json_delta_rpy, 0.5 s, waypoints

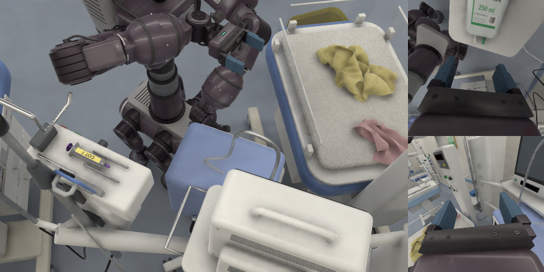R 535 -161 730, 100 1 0, 1 -100 0, 87. L 400 -198 164, -1 0 -100, 38 -93 0, 76. Camera 829 -775 1507, -28 39 -88, 80 60 1

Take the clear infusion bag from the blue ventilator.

{"right": {"position": {"x": -1.4, "y": 1.2, "z": 0.0}, "rotation": {"roll": -0.1, "pitch": 0.0, "yaw": 0.0}}, "left": {"position": {"x": -0.6, "y": -17.2, "z": -118.2}, "rotation": {"roll": -0.2, "pitch": -0.2, "yaw": -0.1}}}
